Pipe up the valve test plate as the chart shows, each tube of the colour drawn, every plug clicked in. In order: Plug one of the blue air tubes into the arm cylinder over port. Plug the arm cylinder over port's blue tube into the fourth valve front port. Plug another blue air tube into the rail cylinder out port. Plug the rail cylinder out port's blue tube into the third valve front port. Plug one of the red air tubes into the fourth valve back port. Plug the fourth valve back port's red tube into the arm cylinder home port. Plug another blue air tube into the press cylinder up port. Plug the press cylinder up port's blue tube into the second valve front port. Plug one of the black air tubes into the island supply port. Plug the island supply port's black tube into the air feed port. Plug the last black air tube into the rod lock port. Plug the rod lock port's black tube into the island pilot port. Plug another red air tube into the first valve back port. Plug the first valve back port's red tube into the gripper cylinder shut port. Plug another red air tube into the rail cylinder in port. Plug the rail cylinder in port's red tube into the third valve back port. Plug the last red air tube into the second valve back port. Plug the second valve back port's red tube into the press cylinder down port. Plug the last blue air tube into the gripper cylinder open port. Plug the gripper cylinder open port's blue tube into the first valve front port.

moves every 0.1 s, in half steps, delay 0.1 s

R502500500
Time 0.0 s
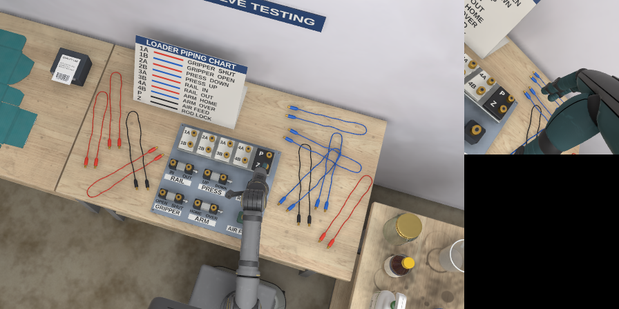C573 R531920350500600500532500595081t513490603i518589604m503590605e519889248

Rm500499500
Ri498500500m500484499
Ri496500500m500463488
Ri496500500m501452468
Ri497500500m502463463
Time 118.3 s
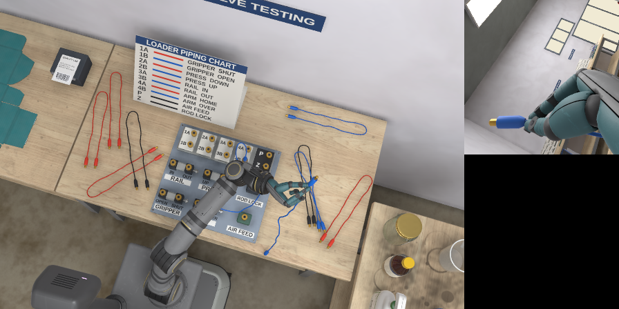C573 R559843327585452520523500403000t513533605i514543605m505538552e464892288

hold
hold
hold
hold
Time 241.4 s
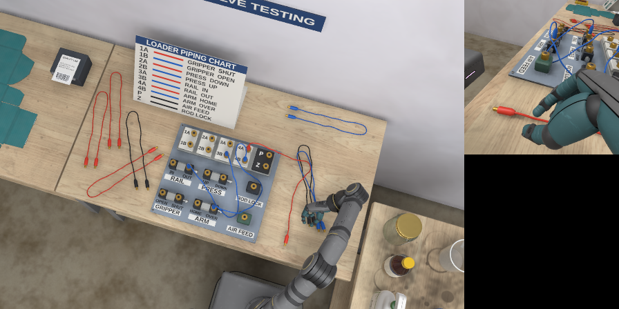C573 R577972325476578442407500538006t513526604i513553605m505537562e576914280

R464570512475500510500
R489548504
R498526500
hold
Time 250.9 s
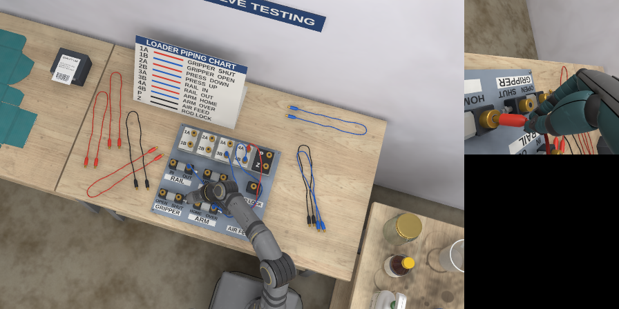C573 R478966347494595529403500477000t513533606i514545606m505537555e544899278

R514504491496500499500
R509506498476500496500
R503506505457500492500t502511497
R502506507457500490500
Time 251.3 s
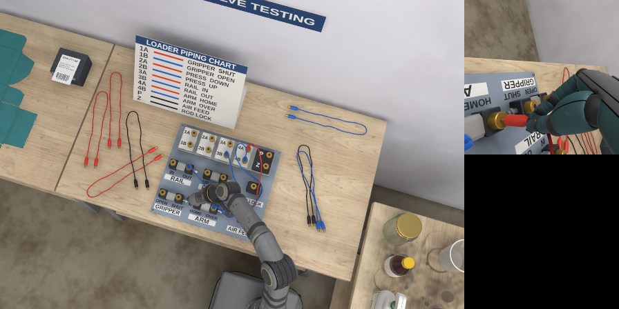C573 R480966346494597524403500478000t511535605i515543606m505537555e545898277

hold
hold
R502506499496500499500
hold
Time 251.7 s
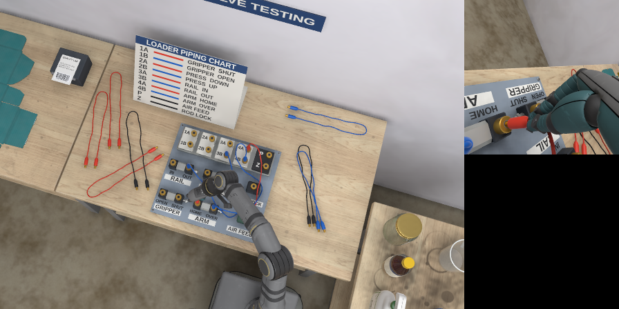C573 R480966346498600509403500478000t511535605i515544606m505537555e543903284

hold
R503506495
R504510491
R504514491
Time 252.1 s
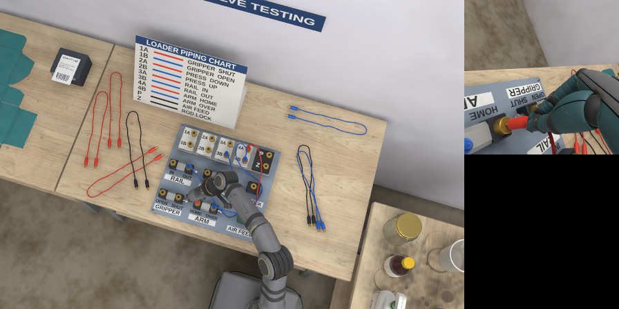C573 R480966346498600509403500477000t511535605i515544606m505537555e543903284

R503518495
R504522499
R504526501
R504528501
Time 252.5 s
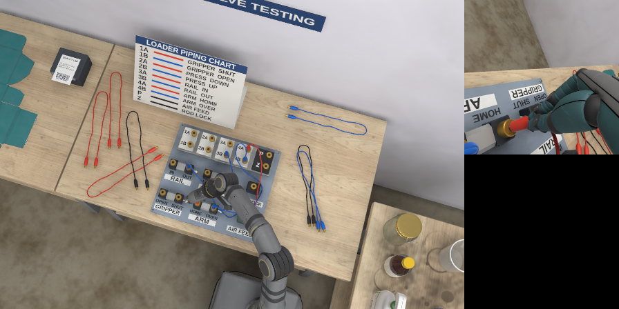C573 R480968345498600509403500477000t510537605i515544606m505537555e543902283

R504530501
hold
R506528501
hold
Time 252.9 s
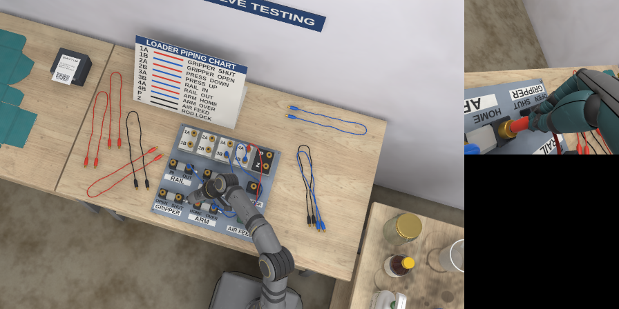C573 R480968344497600509403499477000t510537605i515544606m505537555e543902283

hold
hold
R505514505
R505502505
R509500506
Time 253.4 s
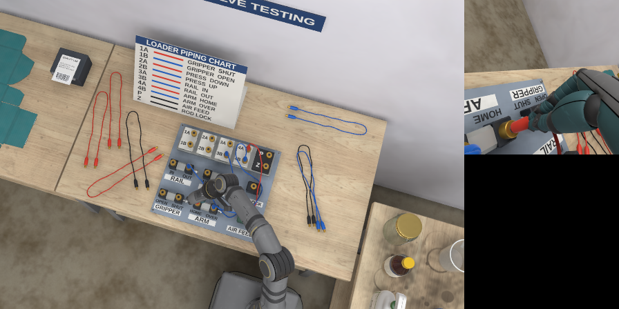C573 R480968344497600509403499477000t510537605i514544606m505537555e543902283

R511502507
hold
hold
hold
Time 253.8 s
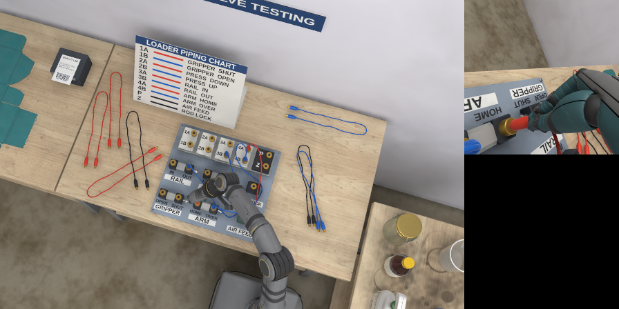C573 R481967345498600509403500477000t510537605i515544606m505537555e544902283

hold
R501506502
R500510500
R500514500
R500520500
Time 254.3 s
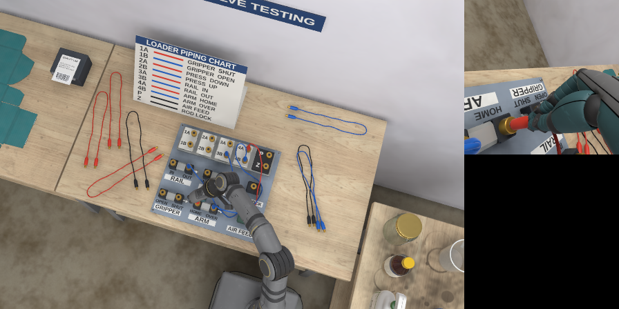C573 R481968345498600509403500477000t510537605i515543606m505537555e543902283

R502524500
R502528500
R504532501
R503536503
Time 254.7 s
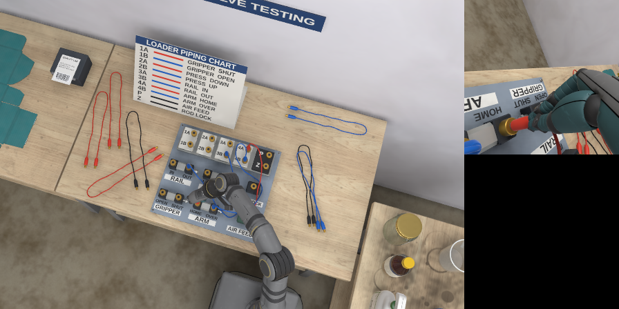C573 R480968345497600509403500478000t510537605i515543606m505537555e543902283

R503536503
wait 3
R503520503t503507498i500493498m500500501
R503510503t503500499i500500499m500499504
R503502503t503492500i499507500m500499506
